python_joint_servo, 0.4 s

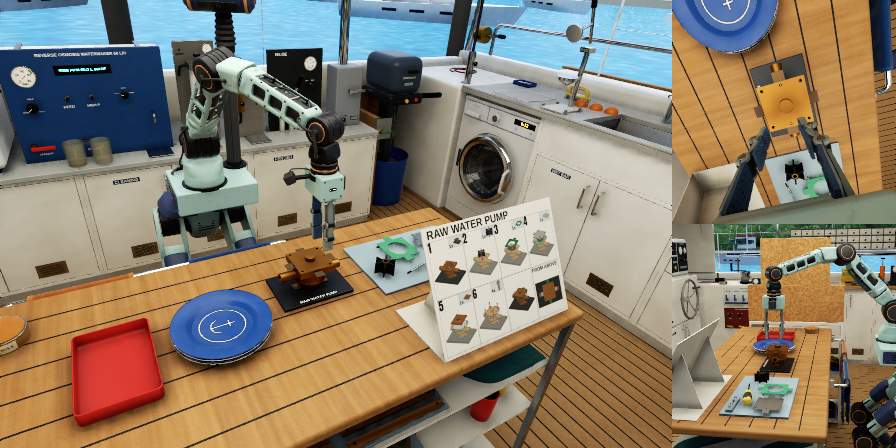R joints 1 38 29 74 -18 72 -62, 585 169 163, 1 1 -100, -100 0 -1, 50. Torso joints 237. Base. Camera 1418 -263 745, -75 43 -50, 47 88 5
arm.servo_j([0.010, 0.661, 0.498, 1.295, -0.311, 1.251, -1.076])
arm.gripper.move(0.050)
torso.move(0.237)
base.move(0.000, 0.000, 0.000)

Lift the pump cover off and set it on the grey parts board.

arm.servo_j([0.071, 0.623, 0.495, 1.423, -0.302, 1.167, -1.107])
